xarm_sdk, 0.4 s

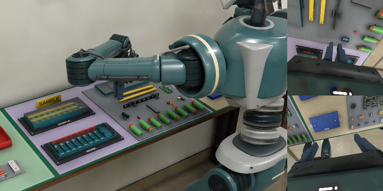R 312 -314 241, 0 0 -100, 0 -100 0, 110. L 421 213 77, -1 0 -100, -100 0 1, 13. Base. Camera -739 1025 934, 67 -54 -52, -60 -80 5
right.set_servo_cartesian([311.7, -313.8, 240.8, 180.0, 0.0, 0.0])
right.set_gripper_position(850)
left.set_servo_cartesian([421.2, 212.8, 77.0, 179.6, 0.0, -90.3])
left.set_gripper_position(104)
base.move(0.0, 0.0, 0.0)

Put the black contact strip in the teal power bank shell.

right.set_servo_cartesian([311.8, -313.9, 240.6, 180.0, 0.0, 0.0])
left.set_servo_cartesian([450.2, 105.1, 70.0, 179.7, -0.1, -90.3])
base.move(0.2, 0.0, 0.0)
